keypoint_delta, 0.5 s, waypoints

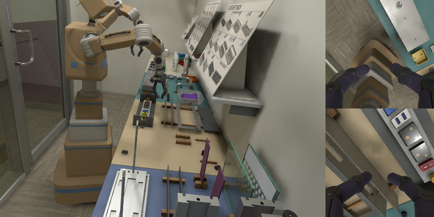R 42 507 1346, 12 99 1, -76 9 64, 24, tips 0 -21 146, 0 20 147. L -172 346 1796, 0 100 0, 85 0 -52, 32, tips 0 24 146, 0 -24 147. Base. Camera 627, 5 40 91, 99 -12 0

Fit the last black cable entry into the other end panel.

R500500499503500498497500504t500500500i500500500 L501500499502500499495499504t500500500i500500500 B488353501
